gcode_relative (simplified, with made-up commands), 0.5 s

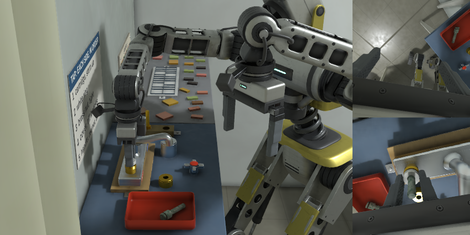R 524 -110 82, 0 0 -100, -58 -82 0, 28. L 477 292 316, 0 0 -100, 0 -100 0, 110. Base. Camera 1023 858 728, -50 -75 -43, -83 56 0

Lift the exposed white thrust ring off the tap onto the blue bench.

T1 G91 G1 X-10.2 Y8.7 Z87.7 A0.0 B0.0 C0.0 S20.5
